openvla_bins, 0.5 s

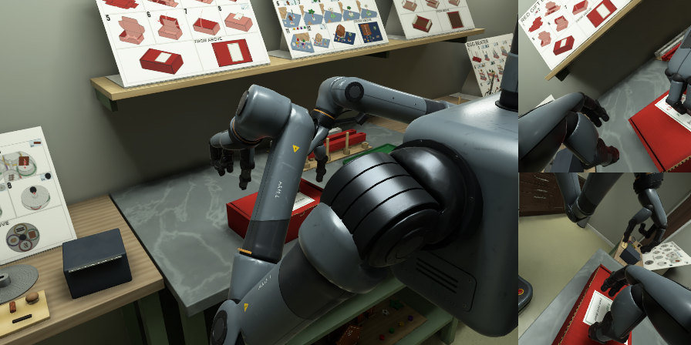R 115 21 959, 6 90 42, -84 27 -46, 61, tips 17 9 124, 27 85 125, 6 87 125, -13 40 66. L -52 5 840, -5 83 55, 59 47 -66, 48, tips 17 -15 124, 26 -79 125, 6 -79 125, -13 -40 66. Base. Camera 555, -5 -90 -42

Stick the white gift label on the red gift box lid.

188 79 132 131 175 151 161 128 128 128 128 128 128 128 128 128 128 128 128 128 128 128 128 128 128 133 128 128 128 128 128 128 128 128 128 128 128 128 128 128 128
